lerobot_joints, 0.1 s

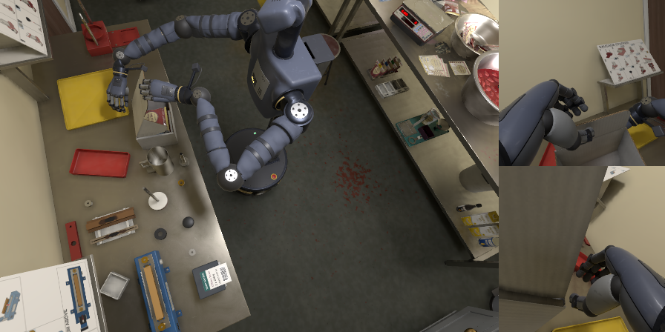R joints 64 38 -68 52 -49 52 101, 689 -217 972, 21 35 -91, 41 82 40, 28, tips 15 25 124, 21 68 125, 4 68 125, -13 69 121, -27 70 109. L joints 83 26 -82 119 15 -60 104, 532 -102 1214, 39 -63 -68, -82 11 -57, 28, tips 15 -25 125, 21 -68 125, 4 -68 125, -13 -69 121, -28 -71 109. Torso joints 776. Base. Camera 493 570 2062, -22 -27 -94, -92 36 11
{"right_j1.pos": 63.6, "right_j2.pos": 38.4, "right_j3.pos": -68.1, "right_j4.pos": 51.8, "right_j5.pos": -49.5, "right_j6.pos": 51.7, "right_j7.pos": 100.6, "right_grip.pos": 29, "right_thumb_x.pos": 15.0, "right_thumb_y.pos": 25.0, "right_thumb_z.pos": 124.3, "right_index_x.pos": 20.8, "right_index_y.pos": 68.4, "right_index_z.pos": 125.4, "right_middle_x.pos": 4.2, "right_middle_y.pos": 68.0, "right_middle_z.pos": 125.3, "right_ring_x.pos": -12.8, "right_ring_y.pos": 68.8, "right_ring_z.pos": 121.4, "right_little_x.pos": -27.3, "right_little_y.pos": 70.4, "right_little_z.pos": 109.4, "left_j1.pos": 83.0, "left_j2.pos": 25.9, "left_j3.pos": -82.2, "left_j4.pos": 119.5, "left_j5.pos": 14.5, "left_j6.pos": -60.4, "left_j7.pos": 103.6, "left_grip.pos": 29, "left_thumb_x.pos": 15.3, "left_thumb_y.pos": -25.0, "left_thumb_z.pos": 124.6, "left_index_x.pos": 21.1, "left_index_y.pos": -67.9, "left_index_z.pos": 125.3, "left_middle_x.pos": 4.5, "left_middle_y.pos": -68.2, "left_middle_z.pos": 124.9, "left_ring_x.pos": -12.8, "left_ring_y.pos": -68.6, "left_ring_z.pos": 121.3, "left_little_x.pos": -27.7, "left_little_y.pos": -71.0, "left_little_z.pos": 109.3, "t1.pos": 775.6, "forward.pos": 0.0, "left.pos": 0.0, "turn_left.pos": 0.0}

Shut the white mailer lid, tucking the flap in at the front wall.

{"right_j1.pos": 67.7, "right_j2.pos": 32.9, "right_j3.pos": -71.9, "right_j4.pos": 46.5, "right_j5.pos": -53.6, "right_j6.pos": 56.1, "right_j7.pos": 99.4, "right_grip.pos": 29, "right_thumb_x.pos": 15.8, "right_thumb_y.pos": 25.3, "right_thumb_z.pos": 124.1, "right_index_x.pos": 20.9, "right_index_y.pos": 68.1, "right_index_z.pos": 125.2, "right_middle_x.pos": 4.2, "right_middle_y.pos": 67.4, "right_middle_z.pos": 125.3, "right_ring_x.pos": -12.9, "right_ring_y.pos": 68.9, "right_ring_z.pos": 121.3, "right_little_x.pos": -27.4, "right_little_y.pos": 70.5, "right_little_z.pos": 109.4, "left_j1.pos": 83.1, "left_j2.pos": 25.9, "left_j3.pos": -82.1, "left_j4.pos": 119.5, "left_j5.pos": 14.6, "left_j6.pos": -60.4, "left_j7.pos": 103.5, "left_grip.pos": 29, "left_thumb_x.pos": 15.0, "left_thumb_y.pos": -24.9, "left_thumb_z.pos": 124.5, "left_index_x.pos": 21.1, "left_index_y.pos": -68.1, "left_index_z.pos": 125.5, "left_middle_x.pos": 4.5, "left_middle_y.pos": -67.7, "left_middle_z.pos": 125.6, "left_ring_x.pos": -12.8, "left_ring_y.pos": -68.4, "left_ring_z.pos": 121.2, "left_little_x.pos": -27.7, "left_little_y.pos": -71.1, "left_little_z.pos": 109.3, "t1.pos": 775.6, "forward.pos": 0.0, "left.pos": 0.0, "turn_left.pos": 0.0}
